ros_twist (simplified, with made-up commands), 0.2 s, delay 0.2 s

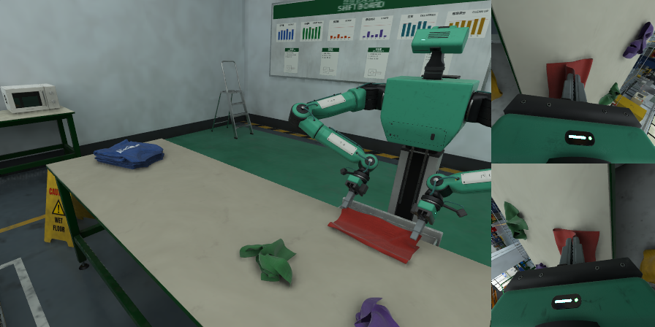R 518 -111 853, 64 -7 -76, -76 8 -65, 2. L 551 161 852, 64 -7 -76, 76 -7 65, 2. Base. Camera 1563 296 1459, -67 -64 -37, -69 72 0

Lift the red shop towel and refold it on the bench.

right_twist: {linear: {x: -0.032, y: 0.007, z: -0.052}, angular: {x: -0.01, y: -0.17, z: 0.00}}
right_gripper: {position: 0.005}
left_twist: {linear: {x: -0.028, y: 0.010, z: -0.048}, angular: {x: -0.04, y: -0.17, z: 0.00}}
left_gripper: {position: 0.000}
cmd_vel: {linear: {x: 0.000, y: 0.000}, angular: {z: 0.00}}
